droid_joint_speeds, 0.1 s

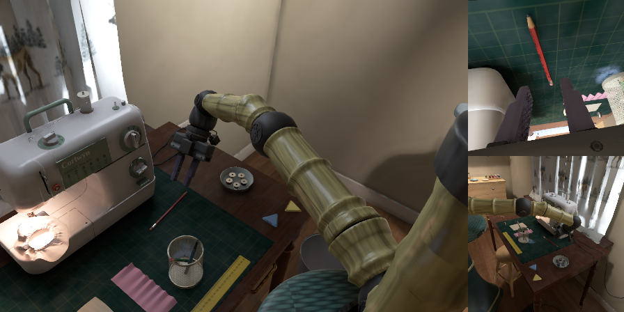R joints -14 83 19 34 12 86 53, 603 296 85, -49 36 -79, -59 -81 0, 32. Torso joints 684. Camera -165 296 812, 76 -14 -64, -12 -99 7

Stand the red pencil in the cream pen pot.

[-0.02, 0.14, -0.01, -0.13, -0.01, 0.00, -0.02, 0.71, -0.001]
